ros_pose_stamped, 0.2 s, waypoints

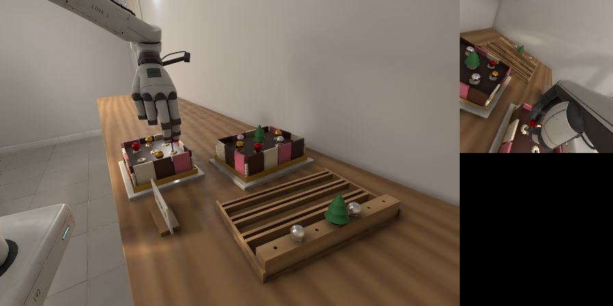R 464 227 921, -4 -3 -100, 1 -100 3, 14, tips 21 47 177, 33 82 178, 9 83 179, -14 61 79, -31 59 72. Camera 438 -406 1121, 27 87 -41, 94 -33 -6
pose: {position: {x: 0.4645, y: 0.2273, z: 0.9207}, orientation: {x: 1.000, y: 0.006, z: -0.019, w: 0.014}}
gripper: {position: 0.0138}
thumb: {thumb_x: 0.0213, thumb_y: 0.0474, thumb_z: 0.1770}
index: {index_x: 0.0335, index_y: 0.0822, index_z: 0.1777}
middle: {middle_x: 0.0092, middle_y: 0.0828, middle_z: 0.1788}
ring: {ring_x: -0.0141, ring_y: 0.0606, ring_z: 0.0795}
little: {little_x: -0.0314, little_y: 0.0593, little_z: 0.0722}

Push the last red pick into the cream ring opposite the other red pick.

pose: {position: {x: 0.4639, y: 0.2275, z: 0.9070}, orientation: {x: 1.000, y: 0.006, z: -0.017, w: 0.012}}
gripper: {position: 0.0000}
thumb: {thumb_x: 0.0211, thumb_y: 0.0592, thumb_z: 0.1739}
index: {index_x: 0.0325, index_y: 0.0773, index_z: 0.1762}
middle: {middle_x: 0.0084, middle_y: 0.0769, middle_z: 0.1761}
ring: {ring_x: -0.0142, ring_y: 0.0603, ring_z: 0.0797}
little: {little_x: -0.0304, little_y: 0.0595, little_z: 0.0719}
